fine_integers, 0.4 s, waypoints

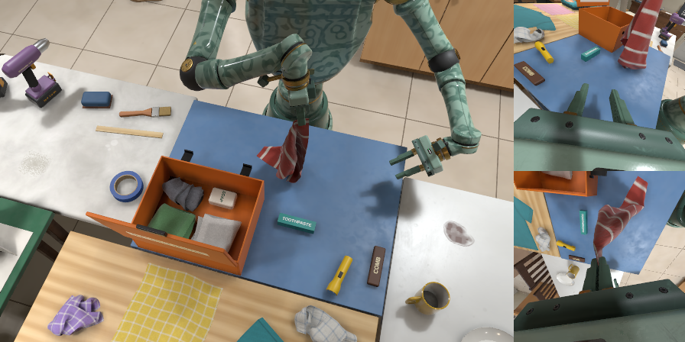R 439 -21 354, 25 17 -96, -96 -7 -26, 2. L 466 284 148, 25 -86 -45, -96 -28 0, 39. Base. Camera 1149 -86 1368, -47 -4 -88, -5 100 -2
43929,-2092,35391,-21087,19135,-1028,189,46633,28359,14822,17930,-13469,11125,3933,0,0,0

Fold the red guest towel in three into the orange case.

46822,554,33703,-20709,19367,-1029,0,46972,28133,14582,18174,-13298,11211,3933,24,-10,-3
